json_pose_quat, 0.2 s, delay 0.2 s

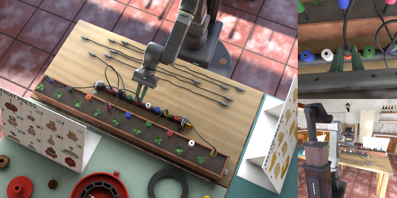R 583 -108 84, 74 -6 -67, -8 -100 0, 14. Base. Camera 1107 189 1519, -34 -16 -92, -36 93 -3
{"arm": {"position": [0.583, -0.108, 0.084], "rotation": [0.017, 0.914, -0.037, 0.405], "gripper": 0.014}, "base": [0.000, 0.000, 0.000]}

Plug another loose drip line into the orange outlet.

{"arm": {"position": [0.582, -0.108, 0.085], "rotation": [0.016, 0.920, -0.037, 0.390], "gripper": 0.000}}
